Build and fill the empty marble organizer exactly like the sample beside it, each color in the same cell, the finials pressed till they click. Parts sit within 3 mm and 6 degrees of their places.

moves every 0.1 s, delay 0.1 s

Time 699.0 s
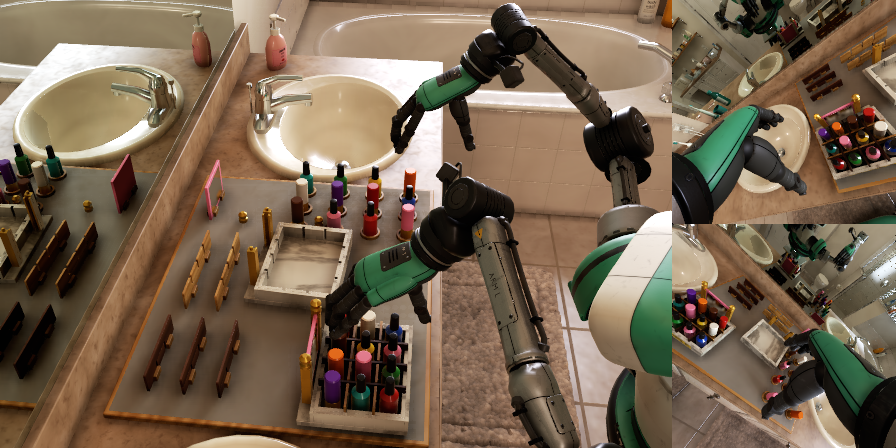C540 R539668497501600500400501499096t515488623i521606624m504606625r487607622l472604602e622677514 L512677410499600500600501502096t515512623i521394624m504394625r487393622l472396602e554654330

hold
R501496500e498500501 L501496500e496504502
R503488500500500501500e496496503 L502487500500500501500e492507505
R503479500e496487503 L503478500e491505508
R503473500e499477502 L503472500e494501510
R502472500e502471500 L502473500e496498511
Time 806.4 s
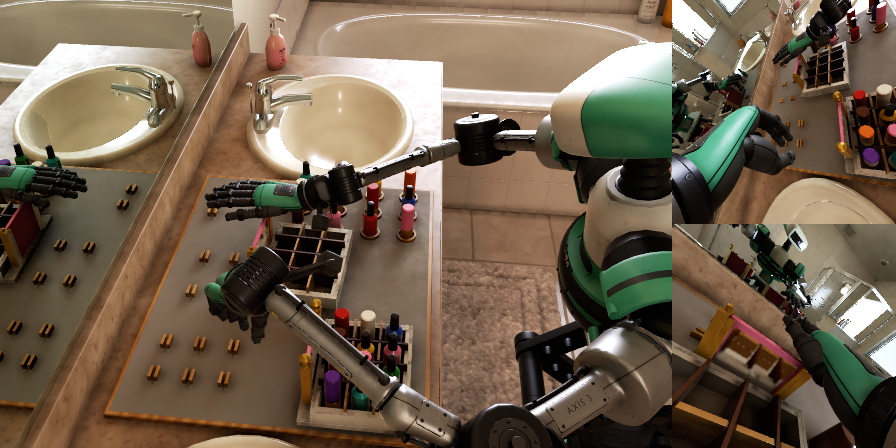C540 R456733519455589508412454515030t556604575i527644597m504653602r482645597l461623585e571706559 L467696421499600500539501408014t515468624i524439625m506439626r490460566l479460559e541677358

hold
R501517500
hold
R501517500501500501500
R501518500
R501519500
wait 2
R501520500
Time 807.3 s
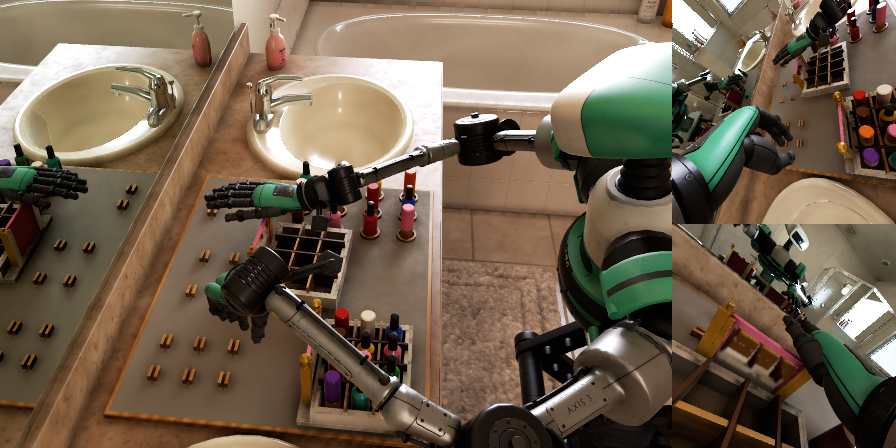C540 R456733519455589508412455514030t556604575i527644597m504653602r482645597l461623585e571706559 L467695421499600500539501408014t515468624i524439625m506439626r490460566l479460559e541677358

R501521500
hold
hold
R501522500
R501523500
hold
hold
R501524501
R501525501
hold
hold
R501526500
R501527500
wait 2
R501518501
R501509501
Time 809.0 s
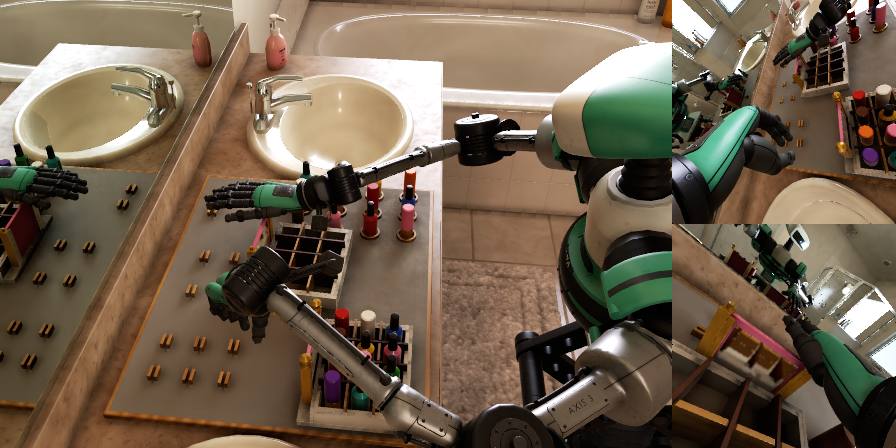C540 R456733519456589508412455514030t556604575i527644597m504653602r482645597l461623585e570706559 L468695421499600500539501408014t515468624i524439625m506439626r490460566l479460559e541677358

R501501501
R500492500
R500484500
R501477500
R501477501e498490503
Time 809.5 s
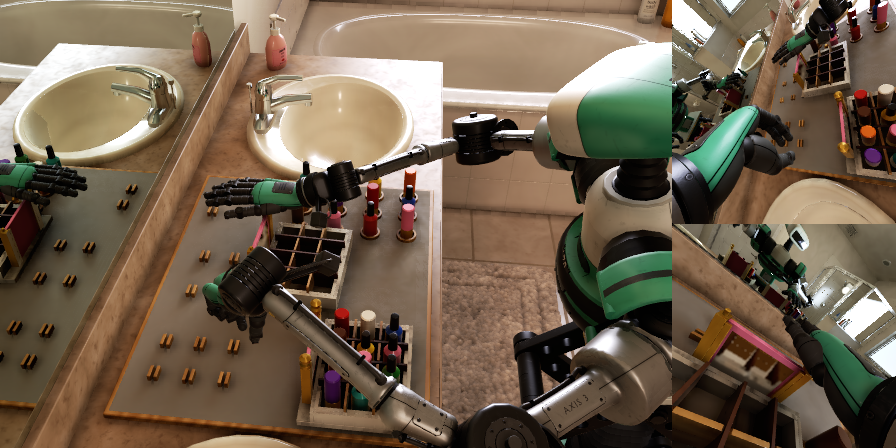C540 R456730519456589509412455514030t556604575i527644597m504653602r482645597l461623585e570705560 L467696422499600500539500408014t515468624i524439625m506439626r490460566l479460559e541677358

R500480500e497490503
R500488500
hold
hold
hold
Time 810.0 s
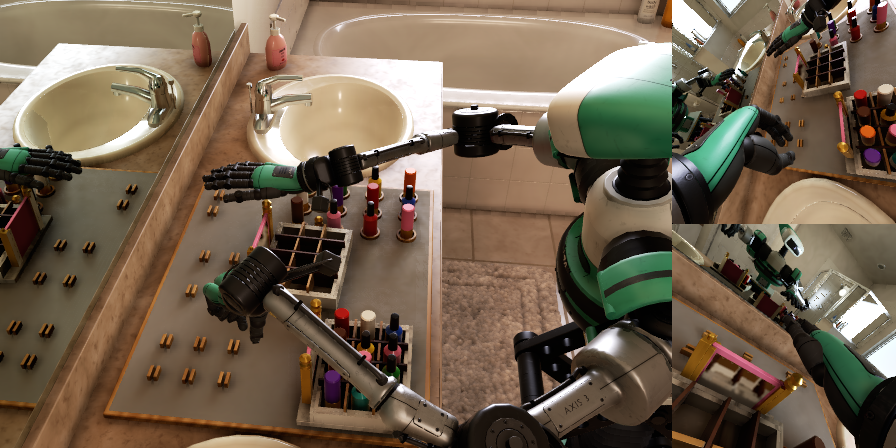C540 R457722519454589509413454515030t556604575i527644597m504653602r482645597l461623585e570702561 L467696422499600500539501408014t515468624i524439625m506439626r490460566l479460559e541677358

hold
hold
R500501500
R500502500
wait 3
R500489500
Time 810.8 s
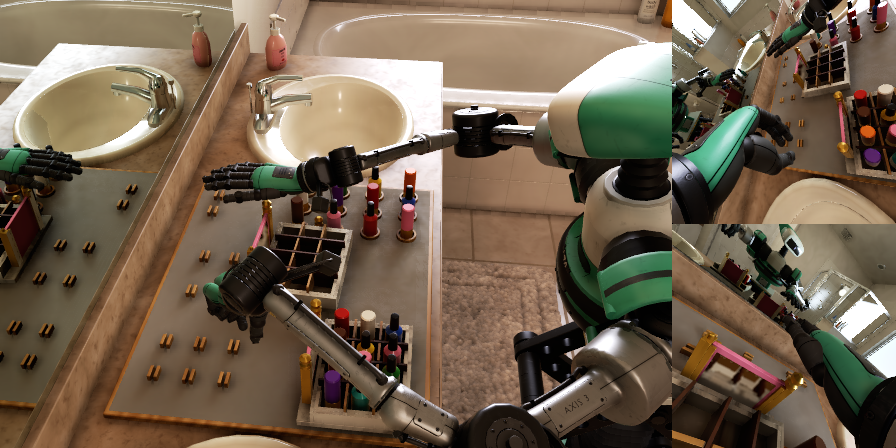C540 R456722519454588509413453514030t556604575i527644597m504653602r482645597l461623585e570702561 L467696422499600500539501408014t515468624i524439625m506439626r490460566l479460559e541677358

R500477500
R500465499
R501462499
R501473500
R500490500
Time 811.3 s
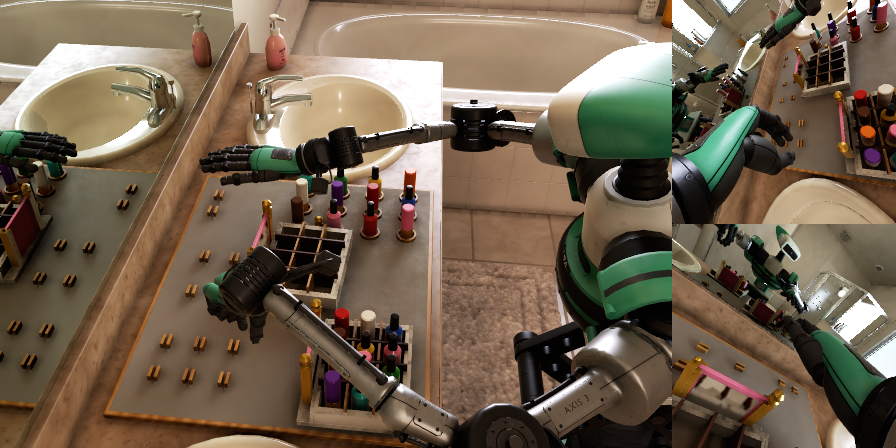C540 R456710519454588509413453515030t556604575i527644597m504653602r482645597l461623585e568698561 L467696422499600500539501408014t515468624i524439625m506439626r490460566l479460559e541677358

hold
hold
hold
Rt510493504i499495506m500498502r500499502
Rt522468519i499486514m501487511r501481515l500492507
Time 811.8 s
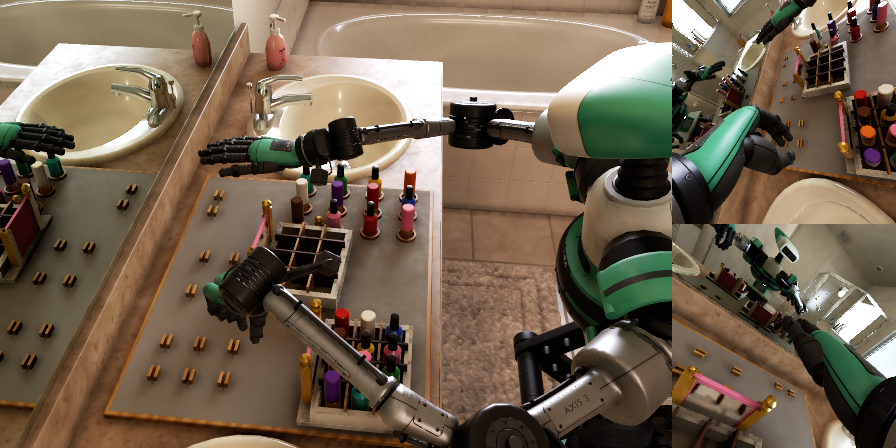C540 R456707519454589509413454514030t556603575i527644597m504653602r482645597l461623585e567697561 L467696422499600500539501408014t515468624i524439625m506439626r490460566l479460559e541677358

Rt514439537i498471522m502471519r504429520l506458519
Rt480417543i498471519m502465518r507403485l515425501
Rt441417529i498482511m501469511r507426450l516432470
Ri499489505m500482504l504462458
Rt468472498l506492473
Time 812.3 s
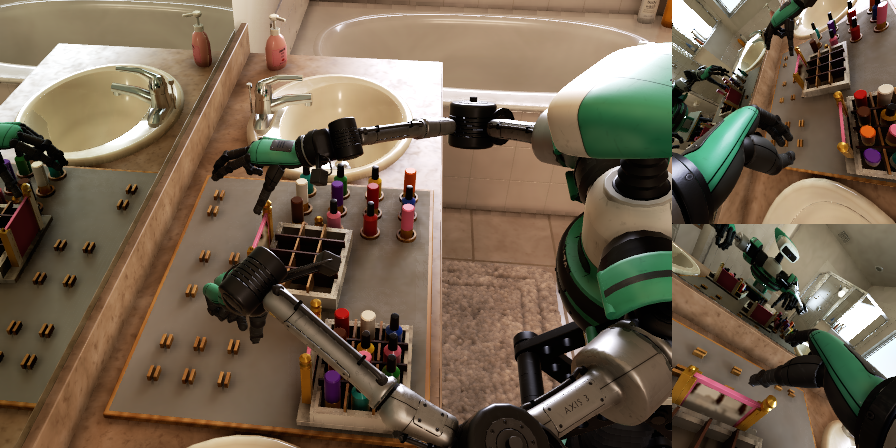C540 R456708519454589509413454514091t535505626i524611622m506611625r490541578l473541577e567697561 L467696422499600500539501408014t515468624i524439625m506439626r490460566l479460559e541677358

Rt489490497r500500494l504500491
R501499500l502501497
R503498501499500495500
R505497501498500489500
R506496501497500486500e492486497
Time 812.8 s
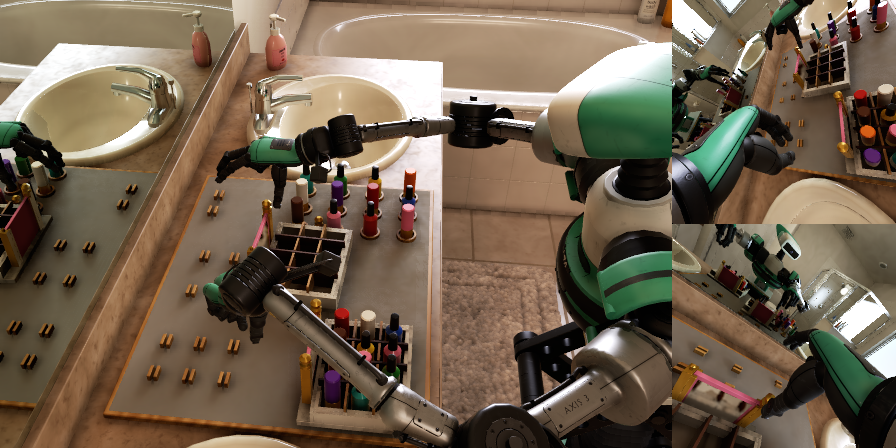C540 R457707519459591508411458515096t515488623i524605624m506607625r490541566l478539560e567697561 L467696422499600500539501408014t515468624i524439625m506439626r490460566l479460559e541677358

R507496501497500485500
R508496502497500485500
R508497501497500485500t500506501i500496501m500498500
R507497501498500485500t500512501i500488501m500492500
R507497501498500486500t500516501i500484501m500488500
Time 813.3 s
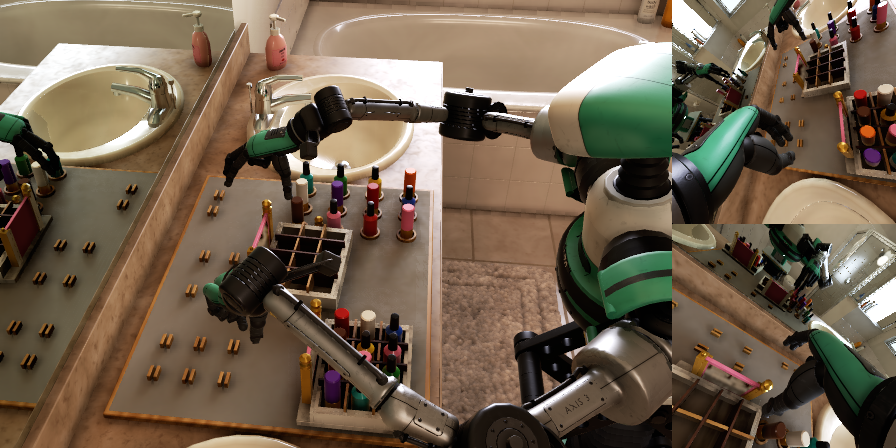C540 R462706519484599503403484517096t515492624i524603624m506605625r490541566l478539560e562691558 L467696422499600500539500408014t515468624i524439625m506439626r490460566l479460559e541677358

R505498501498500490500t500513500i500486500m500488500
Rt500513500i500487500m500488500
Rt500514500i500487500m500488500
R500499500t500515500i500487500m500488500
Rt500512500i500488500m500488500
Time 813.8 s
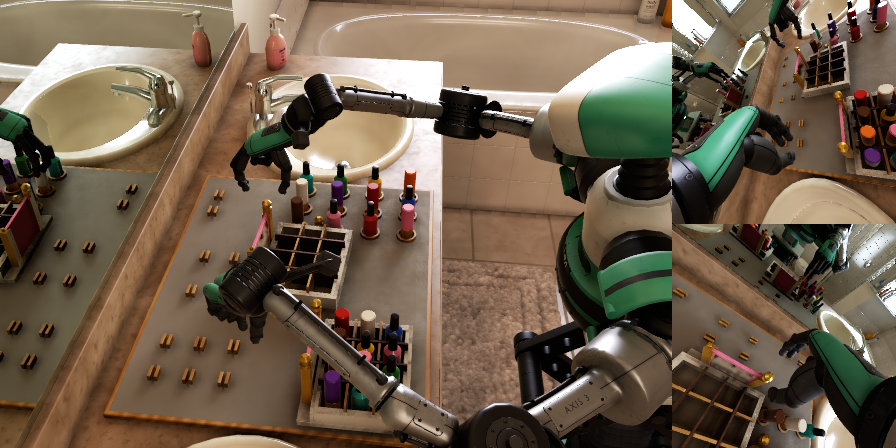C540 R464705520496600501402496517051t515515624i524578625m506585625r490541566l478539560e559688556 L467696422499600500539501408014t515468624i524439625m506439626r490460566l479460559e541677358

Rt500508500i500496500m500488500
Rt500502500i500496500m500489500
Rt500502500m500495500
Rt500501500i500499500m501500500
Rt500511497i499495499m500496498r500500499l501500498
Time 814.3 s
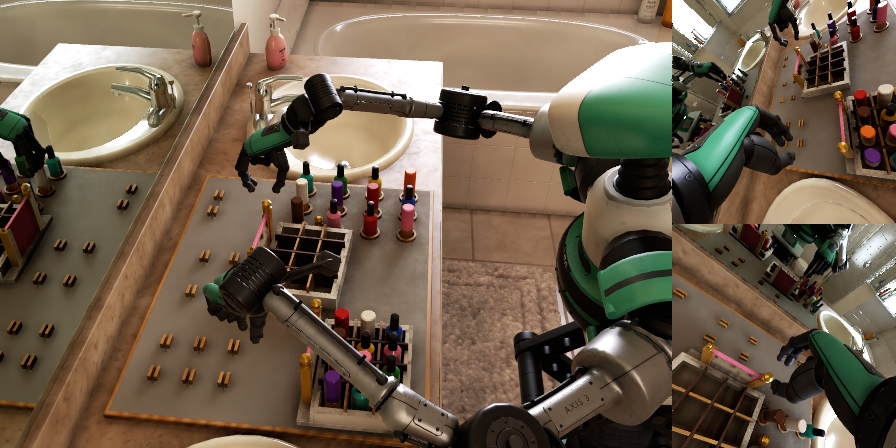C540 R464705520496600501402496517030t515524624i524569625m506570625r490541566l478539560e559688556 L467696422499600500539501408014t515468624i524439625m506439626r490460566l479460559e541677358

Rt500501500i500500501m500499500r500499500l501500500
Rt501510497i500495499m500494498r500500499l500500499
Rt500495501i501501500m500500501r500500501l500500501
Rm500501501
Ri500503501
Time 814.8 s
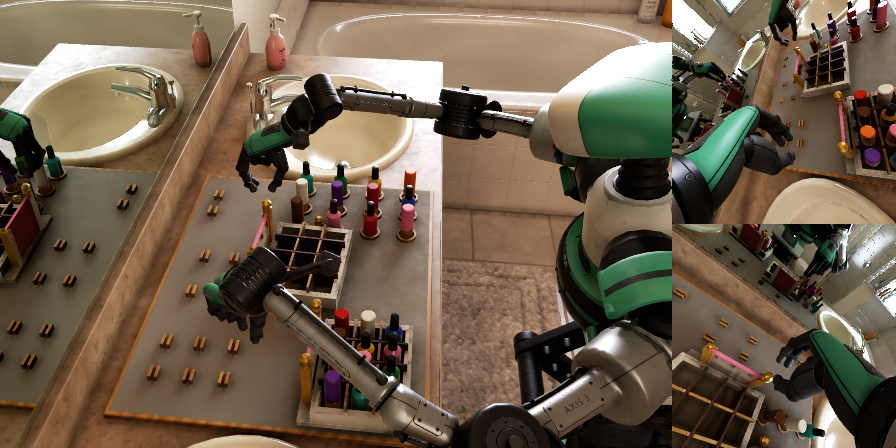C540 R464705520496600501402496517021t516530623i524566625m506567624r490540566l479539559e559688556 L467696422499600500539501408014t515468624i524439625m506439626r490460566l479460559e541677358

hold
hold
hold
R501499500
R501498500
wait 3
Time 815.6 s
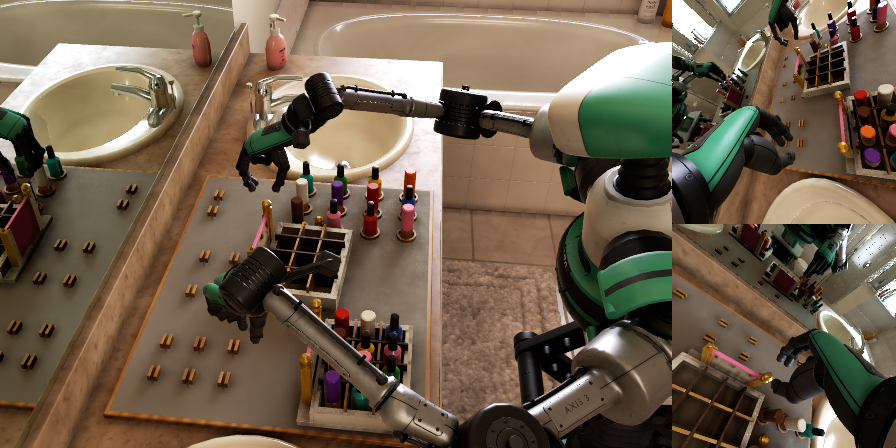C540 R464705520496600501402496517028t515525624i524568626m506568625r490540566l479539560e560688556 L467696422499600500539501408014t515468624i524439625m506439626r490460566l479460559e541677358

R500510499
R500519499
R501522500501500500500
R501518500
R500513500
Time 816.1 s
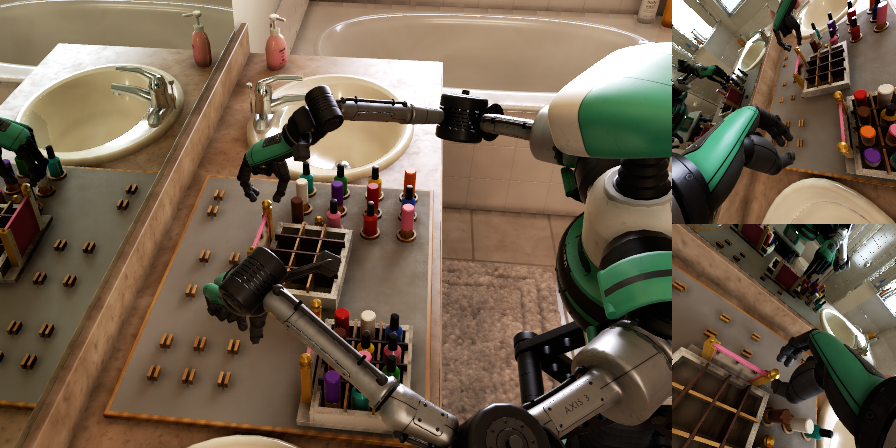C540 R464712520496600502402495517028t515525624i524568626m506568625r490540566l479539560e561691556 L467696422499600500539500408014t515468624i524439625m506439626r490460566l479460559e541677358

R500509500
hold
hold
hold
Rt500504500i500494500m500495500
hold
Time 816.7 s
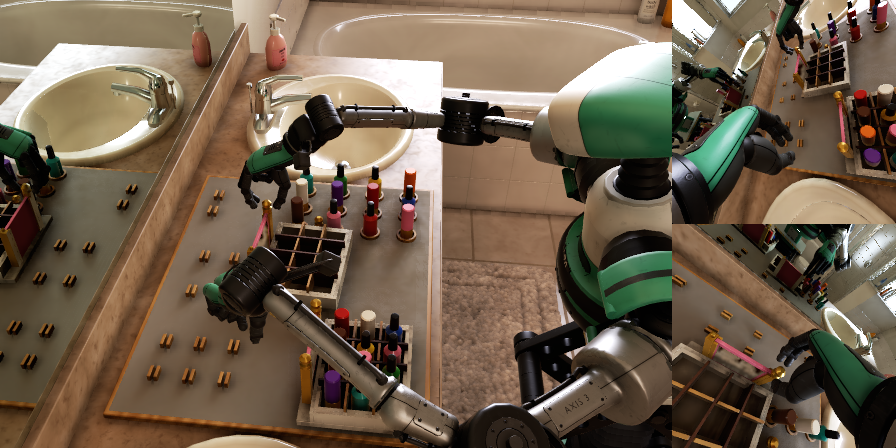C540 R464715520496600502402495517027t515526624i524568626m506568625r490540566l479539560e561692556 L467696422499600500539501408014t515468624i524439625m506439626r490460566l479460559e541677358

Rt500504500i500494500m500495500
Rt500503500i500494500m500495500
Rt500503500i500494500m500495500
Rt500499500i500494500m500495500
Ri500495500m500495500
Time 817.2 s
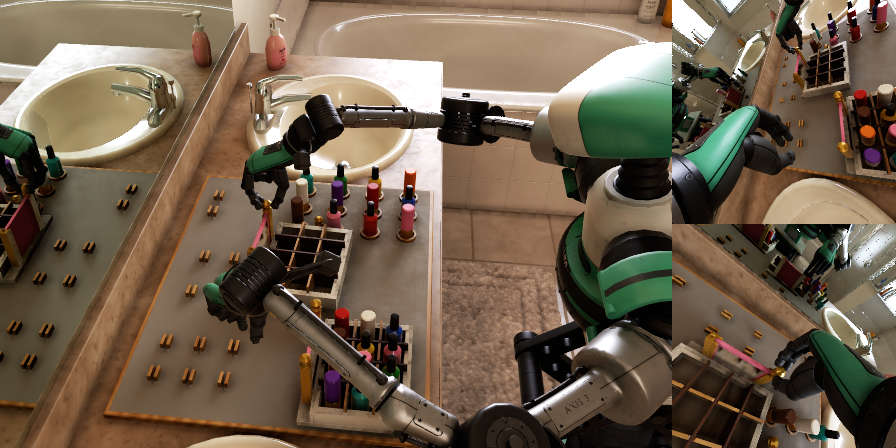C540 R464715520496600502402495517014t515530624i524558626m506559625r490540566l479539560e561692556 L467696422499600500539501408014t515468624i524439625m506439626r490460566l479460559e541677358

Ri500499499m500495500
Rt500501500i499498499m500499500
Rt500506499i499495498m500498498r500500499l500500499
Rt500510498i499492498m500496497r500500497l500500497
Rt500508498i499493498
Rr500500497l501500497
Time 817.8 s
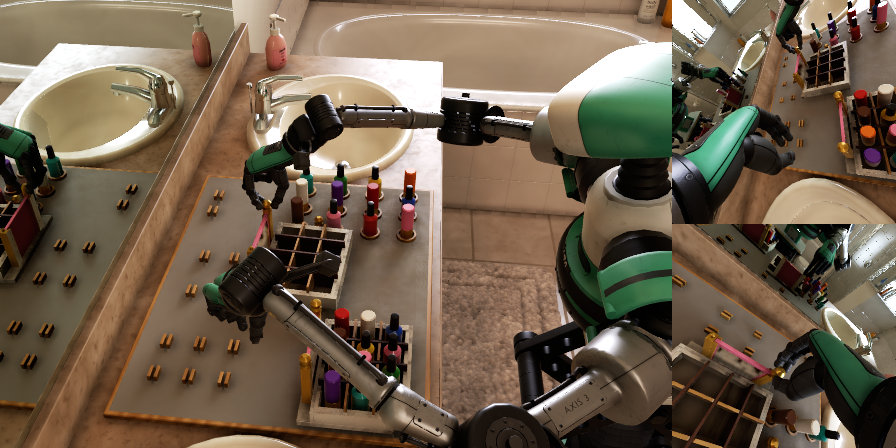C540 R464715520496600502402495517011t515530624i524556626m507556625r490540565l479539559e561692556 L467696422499600500539500408014t515468624i524439625m506439626r490460566l479460559e541677358

Rr500500497
Rr500500497l501501498
Rm499497499r500500497l500500498
hold
Rt501507498r500501497l500500498
hold
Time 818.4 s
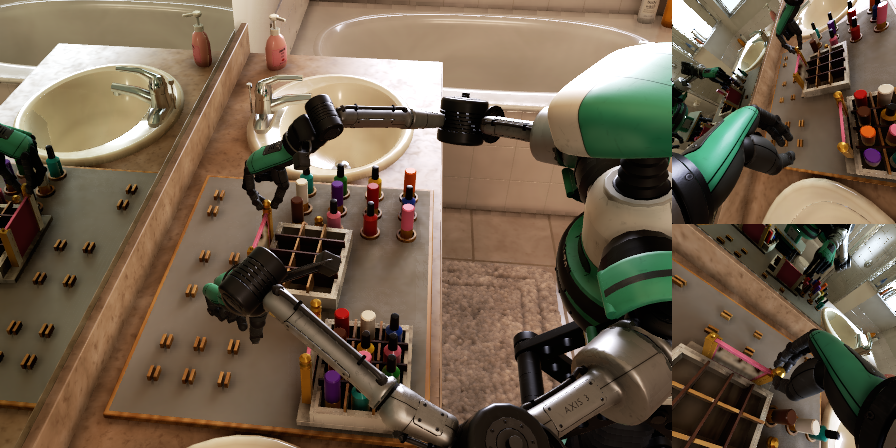C540 R464715520496600502402495517010t515530624i524556626m506556625r490540559l479540554e561692556 L467696422499600500539501408014t515468624i524439625m506439626r490460566l479460559e541677358

R501499500
R501497500r499501499l500501499
R501496500
R501496500t501508498i498493497m500496498r500501499l500501499
Rt501509498i498492497r500501499l500501499
Rt501511497i498491497m500496498
hold
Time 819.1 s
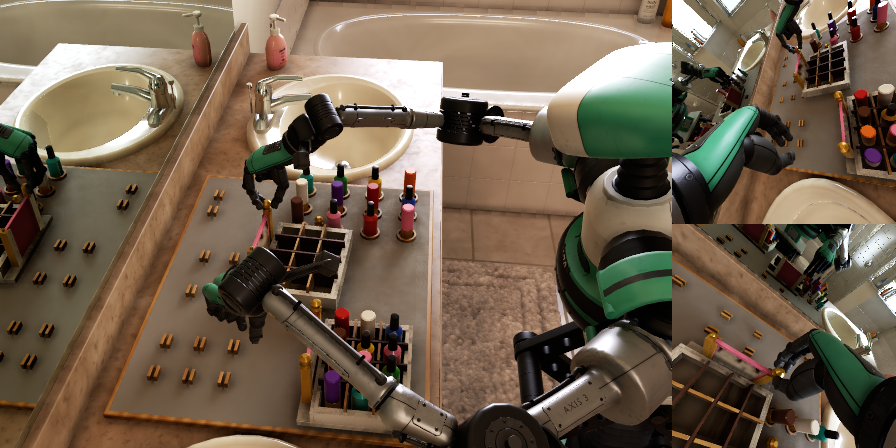C540 R464715520496600502402496517010t515531624i524556626m506556625r490542556l478542551e561692556 L467696422499600500539500408014t515468624i524439625m506439626r490460566l479460559e541677358

hold
Rt500505499i499496499m500498499
Rt499500500i500501500m500501500
Rt500499500
Rt500499500i500502500m500502500
Rt500498500i500502500m500502500
Rt500497500i500502500m500503500
Rt500494500i499509499m500509500r500500503l501498502
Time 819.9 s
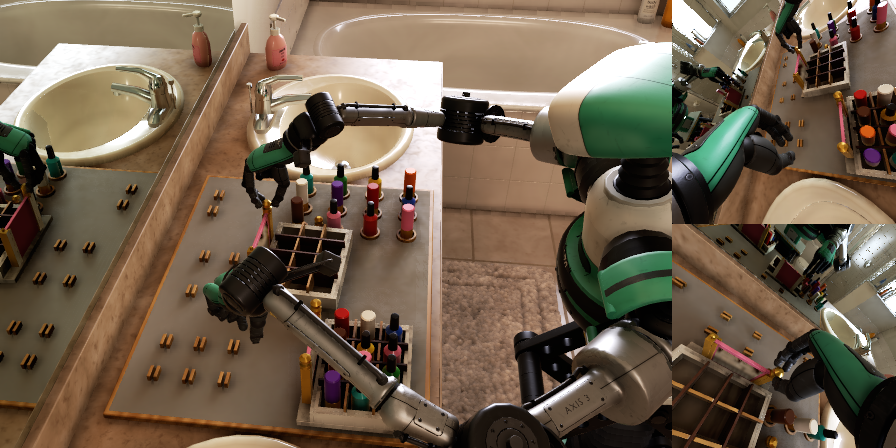C540 R464714520495600502402495517015t515529624i525559626m506558625r490543556l478542551e561692556 L467696422499600500539501408014t515468624i524439625m506439626r490460566l479460559e541677358

Rt500497500r500499504l500499503
Rt501500500r500497504l500498506
Rt500502500r500499505
R500493500r500499505l500500503
R501482500r500500504l501500502
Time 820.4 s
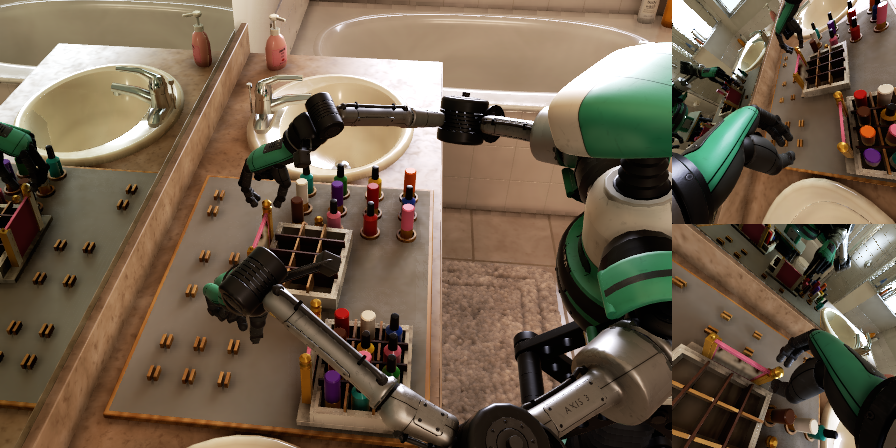C540 R464714520496600502402495517027t515526624i524568625m506567625r490540562l478539557e561692556 L467696422499600500539501408014t515468624i524439625m506439626r490460566l479460559e541677358

R509477503500496500500
R524483508500489500500e518494520
R537492513500484500500r500500501l500500501
R542499515499482500500
R543503514499481499500
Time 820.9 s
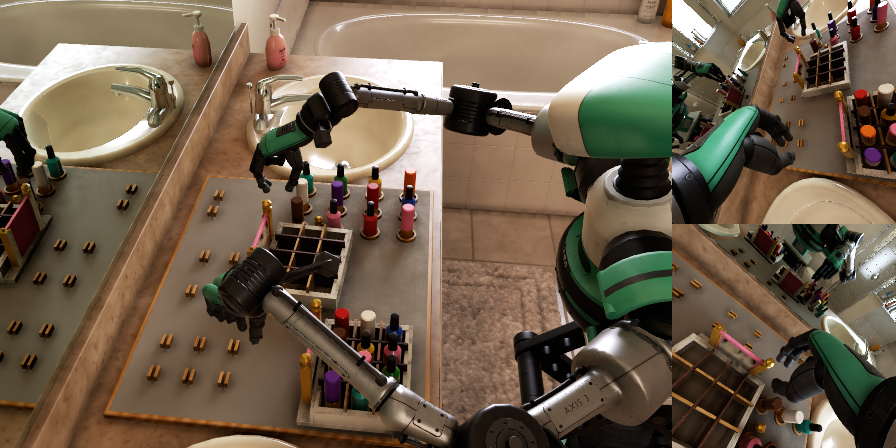C540 R473707522495600502400495504026t515526624i524568625m506567625r490540566l479539559e567690563 L467696421499600500539501408014t515468624i524439625m506439626r490460566l479460559e541676358

R542505514500481499500
R542506514500481499500
R542506514500482499500
R542506515499482499500
R542507515499481499500
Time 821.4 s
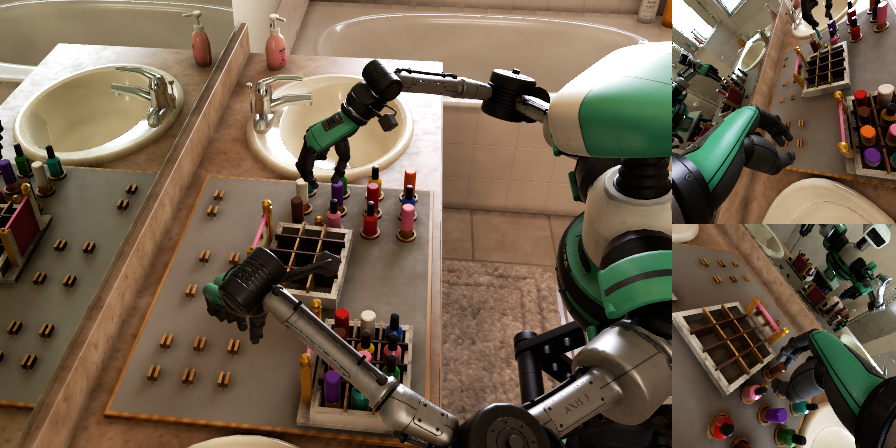C540 R494709530496600500404496471026t515526624i524568625m506567625r490540566l478539559e590689577 L467696422499600500539501408014t515468624i524439625m506439626r490460566l479460559e541677358

R542507514499481499500
R542507514500481499500
R542506514500481500500
R542506514499482500500
R541505514499483499500e538467496
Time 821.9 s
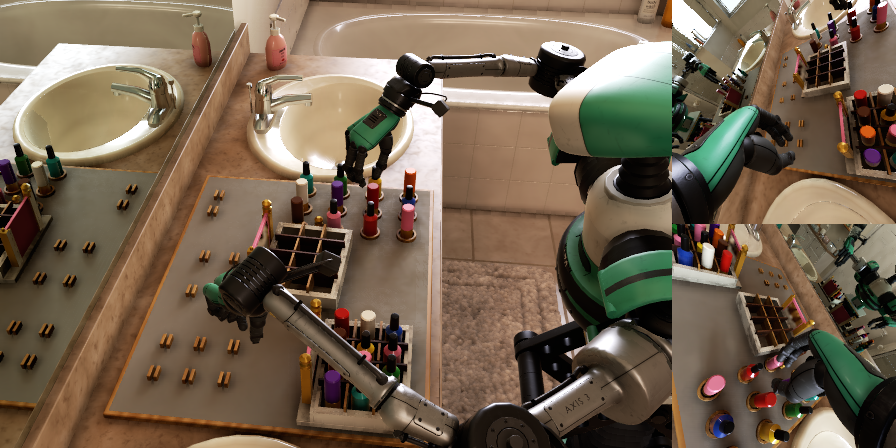C540 R516713537496600498419496441026t515526624i524568625m506567625r490540566l478539559e614676583 L467696422499600500539501408014t515468624i524439625m506439626r490460566l479460559e541677358

R538505514499483499500e533474494
R532505511499485500500e526483494
R524504509500489500500e518488495
R516502506500493499500
hold
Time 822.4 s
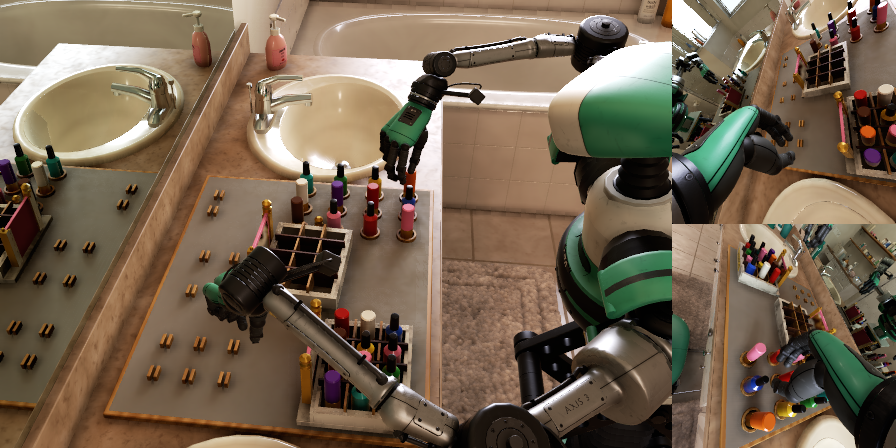C540 R534715543496600496438495422026t515526624i524568625m506567625r490540566l478539559e630664580 L467696422499600500539501408014t515468624i524439625m506439626r490460566l479460559e541676358

hold
hold
R500500500
hold
hold
R500511500
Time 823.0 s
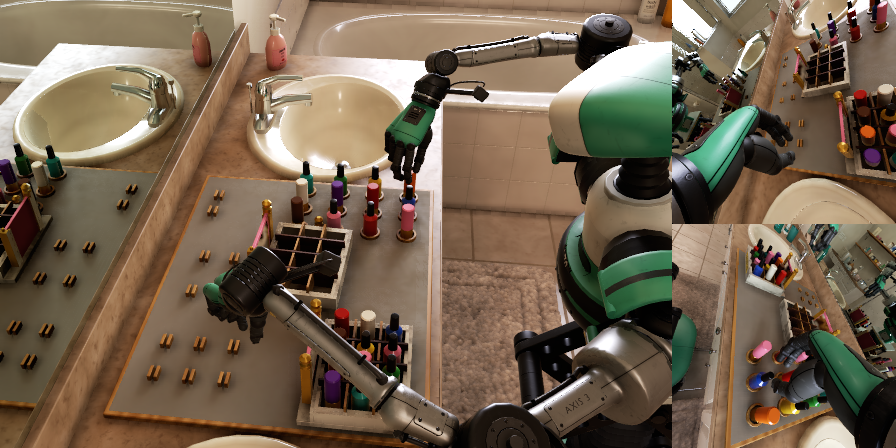C540 R536715544498600496440495420026t515526624i524568625m506567625r490540566l478539559e631663580 L467696422499600500539501408014t515468624i524439625m506439626r490460566l479460559e541677358

R500521500t500503500i500497500m500497500
R501523500t500505500i500495500m500495500
R501518500i500495500m500495500
R500512500t500504500i500495500m500495500
R500508500t500504500i500495500m500495500
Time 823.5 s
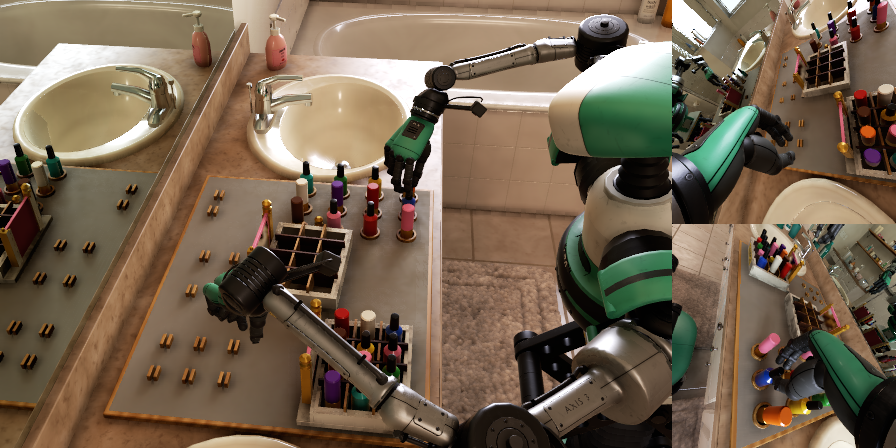C540 R536724544498600496440495420016t515531624i524563625m506562625r490540566l478539559e630664580 L467696422499600500539500408014t515468624i524439625m506439626r490460566l479460559e541677358

R500504500t500504500i500495500m500495500
Rt500504500i500494500m500495500
Rt500499500i500494500m500495500
Rt500504499i499498499m500498499
Rt501512496i499497498m500497497r500500498l501500498
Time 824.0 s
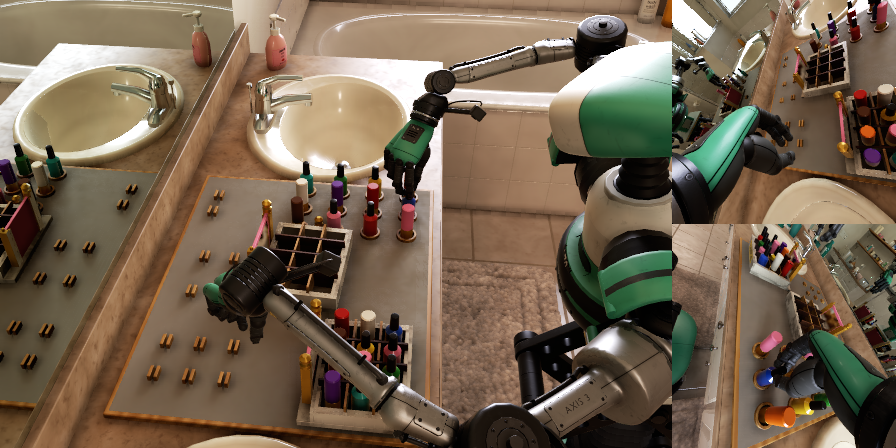C540 R536726544498600496440495420008t515532625i524556626m506556626r490540566l478539559e630664580 L467696422499600500539501408014t515468624i524439625m506439626r490460566l479460559e541677358

Rt502519493i498495497m500495496r500500497
Rt502518494i498493497m499493496r500500497l501500497
Rt501516495i498491497m499492497r500500497
Rt501515495r500500497l501500498
Rr500500497l500500498
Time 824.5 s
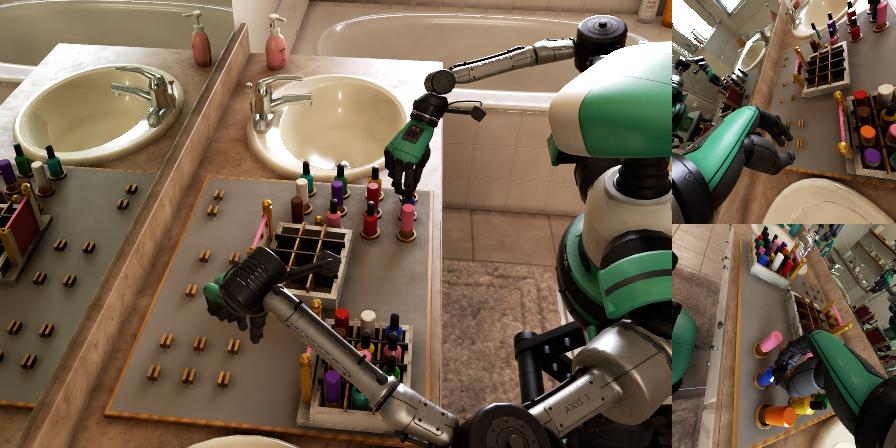C540 R536726544498600496440495420005t515536624i524557626m506557625r490540562l479539556e630664580 L467696422499600500539501408014t515468624i524439625m506439626r490460566l479460559e541677358

Rr500500497l500500498
hold
Rr500501497l500501498
hold
R500498500
R500490500r499501499l500501499
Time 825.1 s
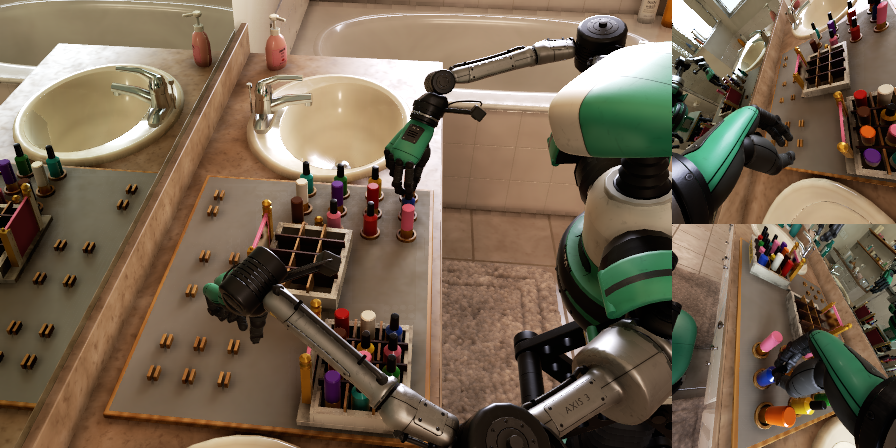C540 R536726544498600496440495420005t515536624i524557626m506556625r490541557l479540552e630664580 L467696422499600500539501408014t515468624i524439625m506439626r490460566l479460559e541677358

R500479500
R498468498
R495460496501501500500r500501499l500501499
R487458490
R478461484500501500500
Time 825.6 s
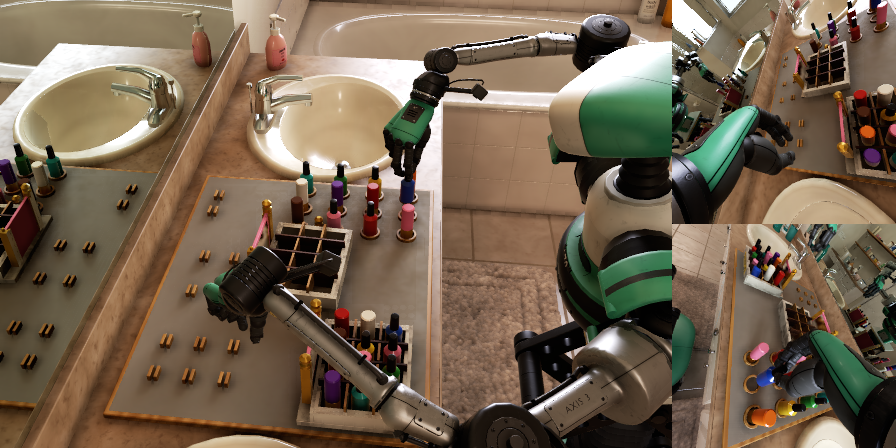C540 R534711543498600497439496421005t515536624i524557626m506556625r490542556l478542551e630664580 L467696422499600500539501408014t515468624i524439625m506439626r490460566l479460559e541677358

R468472477499501500500
R462483474
R459493471500501500500
R459499470500502500500
R459503469
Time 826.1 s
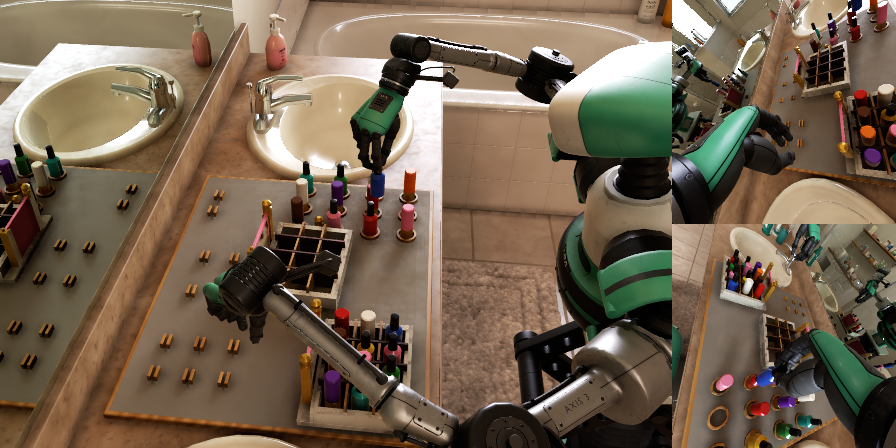C540 R516701530498600496438496422005t515536624i524557626m506556625r490542556l478542551e606681582 L467696422499600500539500408014t515468624i524439625m506439626r490460566l479460559e541677358

R460505470500501501500
R465508474
R472512479501501501500
R482514487
R492514494e497502498
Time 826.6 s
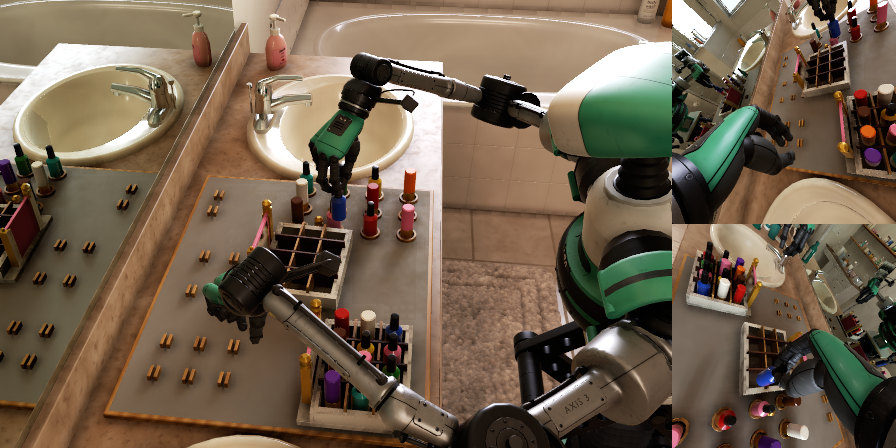C540 R498705517498600497437497423005t515536624i524557626m506556625r490542556l478542551e582691573 L467696422499600500539500408014t515468624i524439625m506439626r490460566l479460559e541677358

R498509499
hold
hold
hold
hold
R501509500498500501500
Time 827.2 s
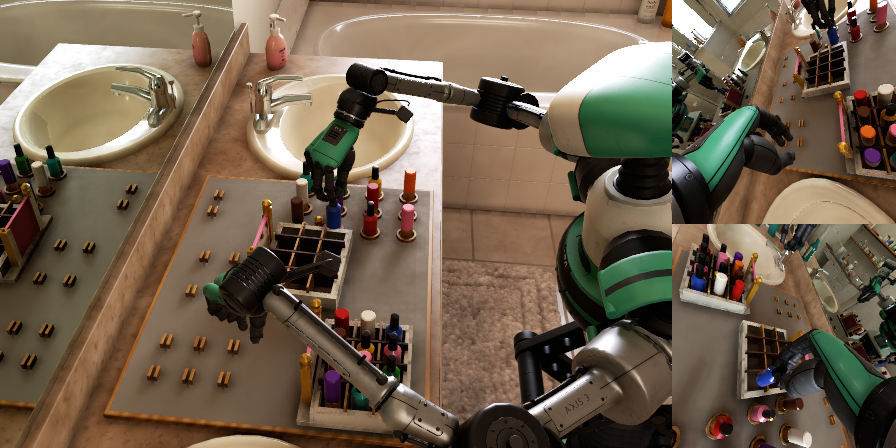C540 R497708516498600497437496423005t515536624i524557626m506556625r490542556l478542551e581692572 L467696422499600500539501408014t515468624i524439625m506439626r490460566l479460559e541677358

R502519501497500502500
R502525501497500501500
R501524501
R500521500
R500515499
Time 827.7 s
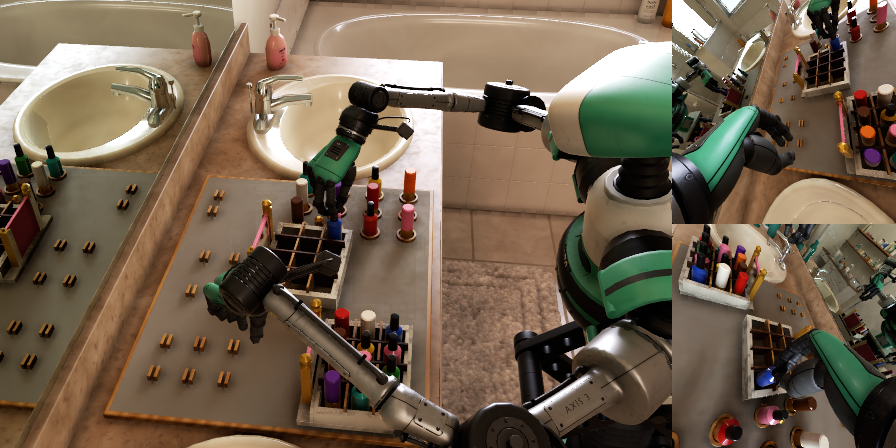C540 R497719516496600494437493423005t515536624i524557626m506556625r490542556l478542551e585695573 L467696422499600500539501408014t515468624i524439625m506439626r490460566l479460559e541677358

R500509499
R501506500
R500504500
R500502500t500511496i498493497m500494497r500501500
Rt500504499i499498499m500498499
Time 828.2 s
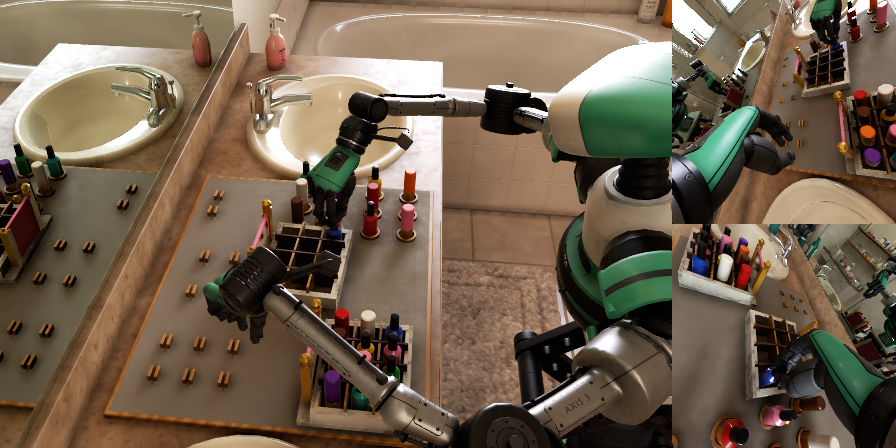C540 R497723516496600494437493423005t515536624i524557626m506556625r490542556l478542551e586696573 L467696422499600500539501408014t515468624i524439625m506439626r490460566l479460559e541677358

Rt500499500i500501500m500501500r500499500
Rt500499500i500501500m500501500r500499500
Rt500498500i500502500m500502500
Rt500498500i500502500m500502500
Rt500495500i500507500m500507500r500500501l500499501
Rt500495500m500507500r500498503
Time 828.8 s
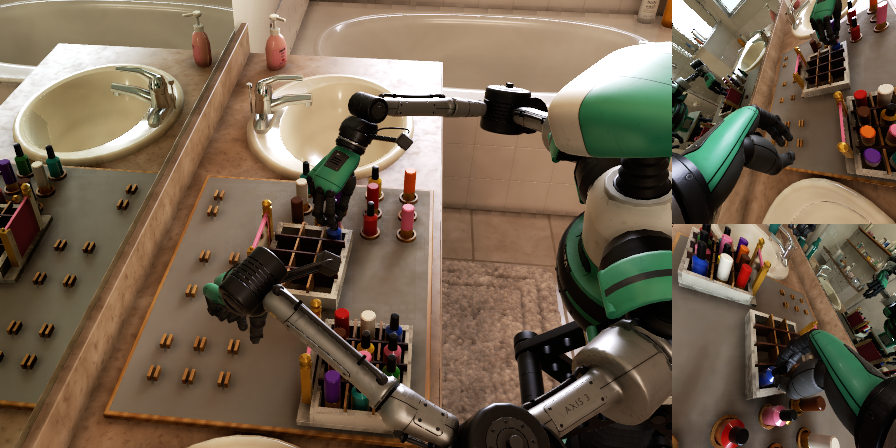C540 R497723516496600494437493423012t515533624i524561626m506560625r490542556l478542551e586696573 L467696422499600500539500408014t515468624i524439625m506439626r490460566l479460559e541677358

Rr500499506l500499504
Ri500501500r500499504l501497504
Rm501500500r500500503l501498505
Rr500500502l501499504
Rr500500502
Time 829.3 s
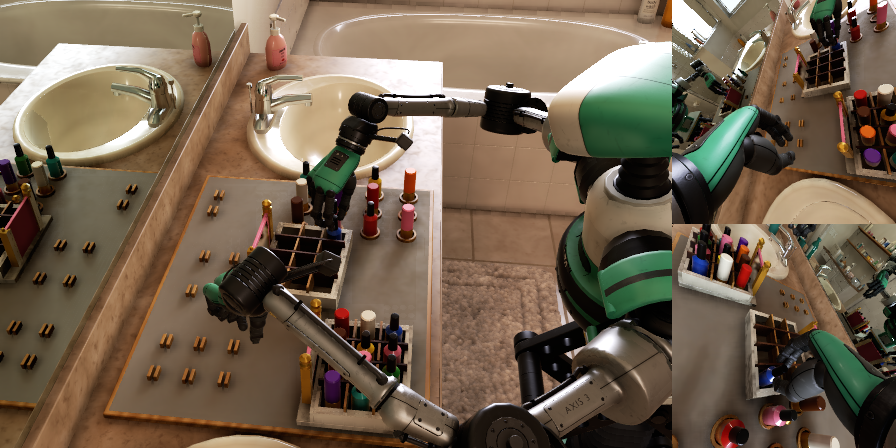C540 R497723516496600494437493423022t515528624i524566626m506566625r490540562l478539557e586696573 L467696422499600500539501408014t515468624i524439625m506439626r490460566l479460559e541677358

Rr500500502
Rr500500502l500500501
R500498500r500500502l500500501
R500490500
R500481502t500498500i500501500m500502500
R500478512501496500500
R500481523501492499500i500501500
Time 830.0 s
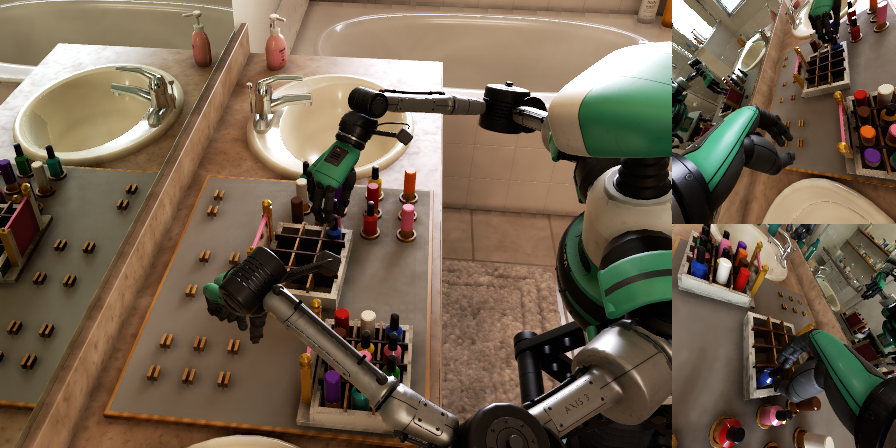C540 R497719516496600494437493423023t515528624i524566626m507566625r490540566l479539559e585695573 L467696422499600500539500408014t515468624i524439625m506439626r490460566l479460559e541677358

R500490530502490499500
R500498531502490499500
R500502526501492500500
R499503519501494500500
R500502510
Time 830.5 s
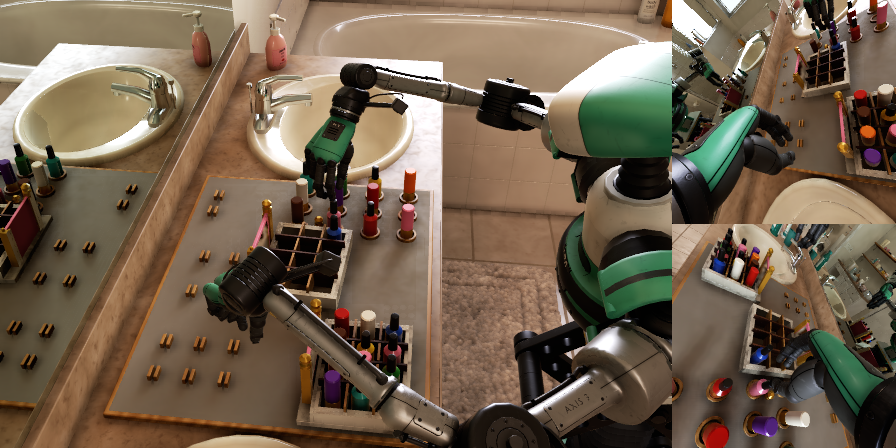C540 R497715530498600495449495414026t515526624i524567626m507567625r490540566l479539559e585693574 L467696422499600500539501408014t515468624i524439625m506439626r490460566l479460559e541677358

hold
hold
hold
hold
R500510500
R500520500500499500500t500502500i500496500m500497500
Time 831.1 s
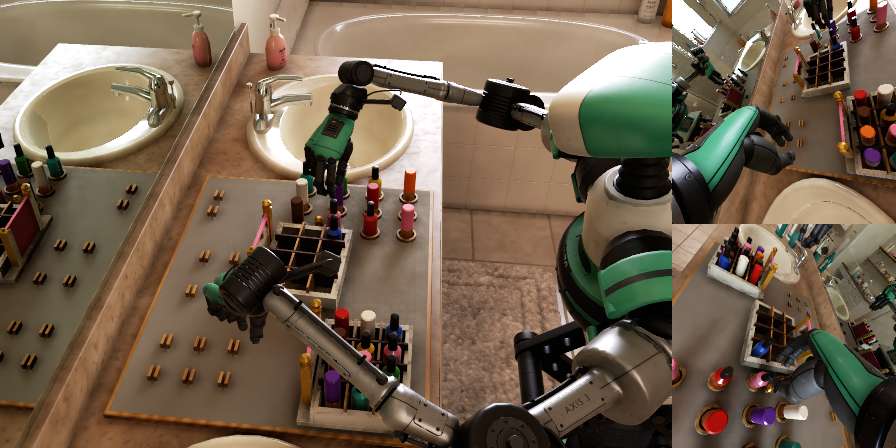C540 R497715532498600496451496413026t515526624i524567626m507567625r490540566l479539559e584693574 L467696422499600500539501408014t515468624i524439625m506439626r490460566l479460559e541677358

R500522500t500505500i500494500m500495500e504503501
R500518500i500494500m500495500
R501512500t500504500i500494500m500495500
R501508500t500503500i500494500m500495500
R500504500t500504501i500494500m500494500
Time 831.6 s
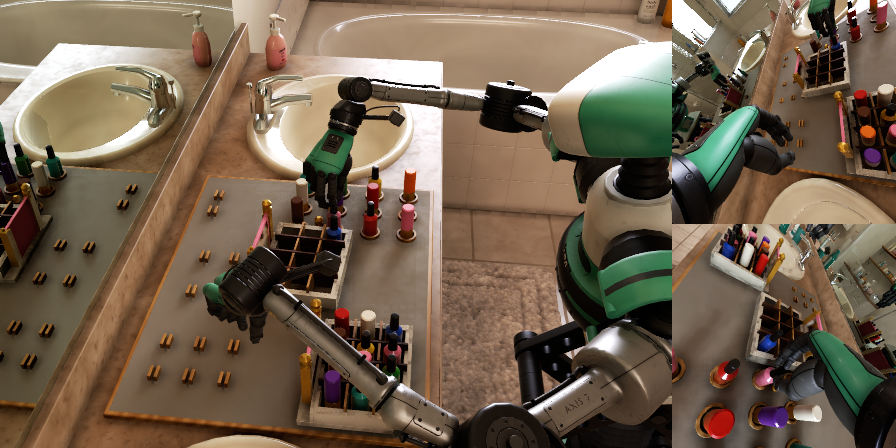C540 R497725532498600496452496412014t515531624i524560626m507562625r490540566l479539559e586695574 L467696422499600500539501408014t515468624i524439625m506439626r490460566l479460559e541677358

Rt500504500i500493499m500494499
Rt500501499i500497499m500499499
Rt501508497i499497498m499497498r500500499l500500499
Rt502515495i498495497m499495497r500500497l501500497
Rt502515495i498494497m499494497
